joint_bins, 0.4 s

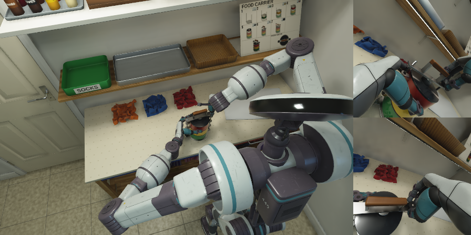R joints 115 25 -114 129 56 -94 133, 534 -7 1019, 0 0 -100, 90 -43 0, 17, tips 17 35 153, 34 70 153, 8 75 155. L joints 17 60 -43 124 136 11 -11, 517 107 937, 20 -95 -26, -98 -20 -1, 110, tips 22 4 154, 29 -127 154, 6 -125 155. Torso joints 530. Base. Camera -160 390 2036, 56 -14 -81, -27 -96 -2

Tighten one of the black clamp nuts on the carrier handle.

120 118 138 114 155 103 172 5 129 128 127 128 128 128 128 128 128 128 128 128 128 128 128 128 204 128 128 128 128 128 128 128 128 128 128 128 128 128
